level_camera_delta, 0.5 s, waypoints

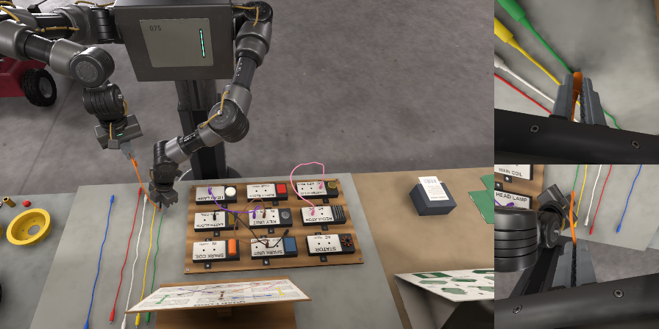R -350 683 573, 0 100 0, -88 0 -48, 3. L -321 1000 561, -21 95 -23, 74 0 -67, 11. Base. Camera 1032, 0 79 62, 100 0 0

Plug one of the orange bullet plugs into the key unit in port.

R501500500500501500498 L595340491500500500490 B500500500
